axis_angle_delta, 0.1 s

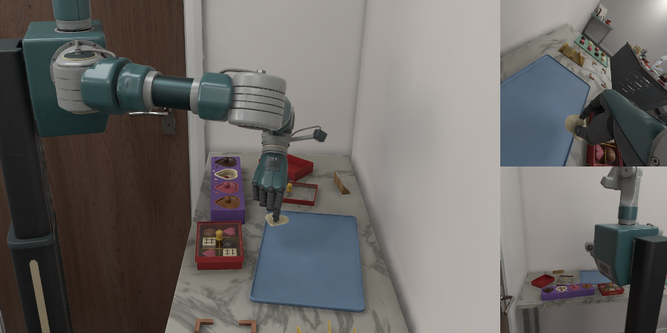R 459 -179 94, 0 -1 -100, -42 -91 1, 4, tips 15 33 125, 15 60 126, 7 45 66, -10 42 58, -22 41 53. Base. Camera 97 -1210 716, 25 87 -42, 96 -27 1

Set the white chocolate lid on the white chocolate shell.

position: -0.6 5.2 -0.1; rotation: 0.00 0.01 -1.00 8.5; gripper: 0.0; thumb: 0.1 0.9 -0.2; index: 0.1 -0.8 -0.2; middle: 0.0 0.0 0.0; ring: 0.0 0.0 0.0; little: 0.0 0.0 0.0
base: 0.0 0.0 0.0
